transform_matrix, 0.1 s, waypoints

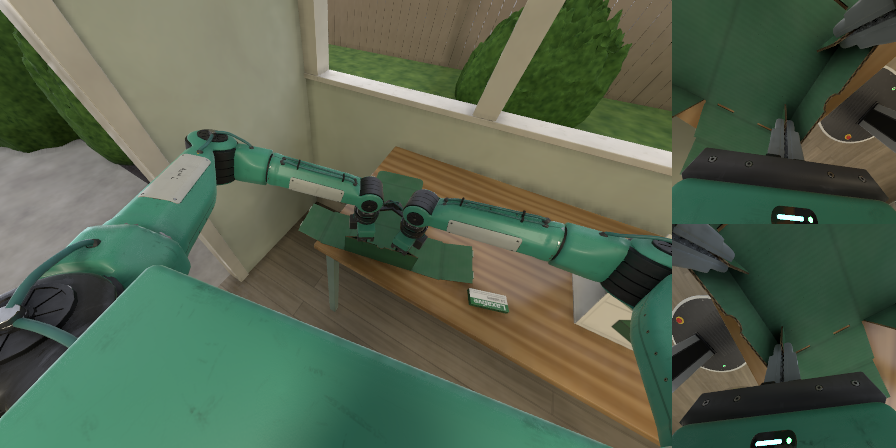R 539 -42 68, 1 0 -100, 94 -35 1, 2. L 540 89 68, 0 0 -100, -94 -34 0, 2. Base. Camera 127 26 684, 57 21 -79, 35 -94 0
right matrix: 0.347 0.938 0.005 0.539 0.938 -0.347 -0.001 -0.042 0.001 0.005 -1.000 0.068; gripper: 0.002
left matrix: 0.337 -0.942 0.001 0.540 -0.942 -0.337 0.001 0.089 0.000 -0.001 -1.000 0.068; gripper: 0.002
base: 0.000 0.000 0.000

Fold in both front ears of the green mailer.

right matrix: 0.459 0.889 0.004 0.544 0.889 -0.459 -0.002 -0.047 0.000 0.005 -1.000 0.068; gripper: 0.000
left matrix: 0.457 -0.889 0.000 0.546 -0.889 -0.457 0.000 0.093 0.000 0.000 -1.000 0.068; gripper: 0.000
